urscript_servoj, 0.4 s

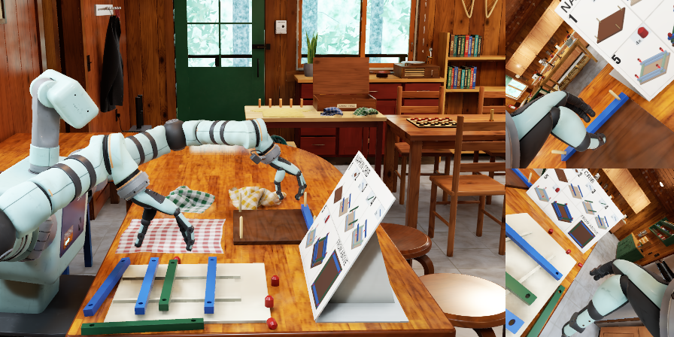R joints 76 102 -30 139 128 -104 95, 384 -266 1180, -1 -2 -100, 100 -1 -1, 81, tips 13 -10 103, 18 89 104, 3 90 105. L joints 93 70 -70 88 97 -82 71, 642 282 1115, 1 1 -100, -100 -7 -1, 32, tips 13 -17 104, 18 -62 106, 3 -62 105. Torso joints 261. Base. Camera 591 -1436 1626, -3 97 -24, 100 3 0
servoj([1.3318, 1.7810, -0.5185, 2.4222, 2.2347, -1.8066, 1.6660]) # right
rq_move(0) # right
set_thumb([0.013, -0.010, 0.103]) # right
set_index([0.018, 0.089, 0.104]) # right
set_middle([0.003, 0.090, 0.105]) # right
servoj([1.6162, 1.2282, -1.2131, 1.5436, 1.6936, -1.4368, 1.2310]) # left
rq_move(154) # left
set_thumb([0.013, -0.017, 0.104]) # left
set_index([0.018, -0.062, 0.106]) # left
set_middle([0.003, -0.062, 0.105]) # left
set_torso([0.261])
set_base([0.000, 0.000, 0.0000])

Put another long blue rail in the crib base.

servoj([1.3338, 1.7796, -0.5188, 2.4224, 2.2350, -1.8086, 1.6680]) # right
servoj([1.7054, 1.2598, -1.2789, 1.8378, 1.7141, -1.5365, 1.5374]) # left
set_thumb([0.012, -0.017, 0.104]) # left
set_middle([0.004, -0.062, 0.106]) # left
set_base([0.000, 0.000, 0.0001])
